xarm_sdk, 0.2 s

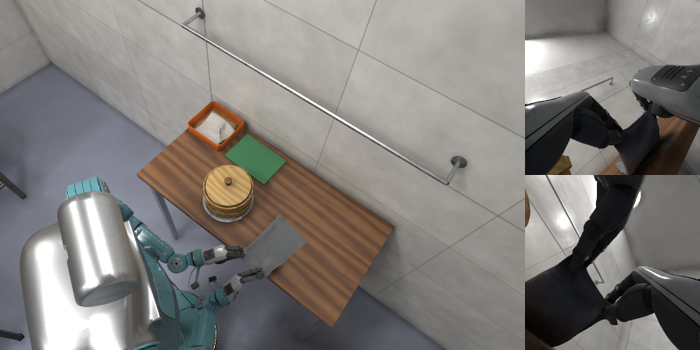R 438 -51 80, 99 -1 -13, 13 0 99, 0, tips 16 41 125, 23 51 126, 2 46 125. L 403 37 85, 83 -16 -53, -52 10 -85, 0, tips 15 -38 126, 20 -50 126, 4 -48 126. Base. Camera 235 -332 1372, 26 43 -87, 90 -43 6
right.set_servo_cartesian([437.6, -51.5, 80.0, 97.5, -0.1, 89.2])
right.set_gripper_position(0)
right.move_thumb(16.0, 40.6, 125.3)
right.move_index(23.4, 50.6, 125.8)
right.move_middle(2.4, 46.4, 125.3)
left.set_servo_cartesian([403.3, 37.1, 84.9, -122.0, 0.2, -100.9])
left.set_gripper_position(0)
left.move_thumb(15.4, -37.9, 125.5)
left.move_index(19.7, -50.4, 125.6)
left.move_middle(4.4, -48.0, 126.2)
base.move(0.0, 0.0, 0.0)

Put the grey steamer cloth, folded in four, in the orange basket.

right.set_servo_cartesian([437.6, -51.5, 100.0, 97.5, -0.1, 89.2])
right.set_gripper_position(1)
right.move_thumb(17.3, 63.2, 115.8)
right.move_index(19.6, 36.5, 119.6)
right.move_middle(4.3, 40.0, 121.7)
left.set_servo_cartesian([403.8, 38.0, 104.8, -122.0, 0.2, -100.9])
left.move_thumb(16.8, -61.7, 116.3)
left.move_index(19.7, -35.6, 119.7)
left.move_middle(4.9, -39.6, 121.9)
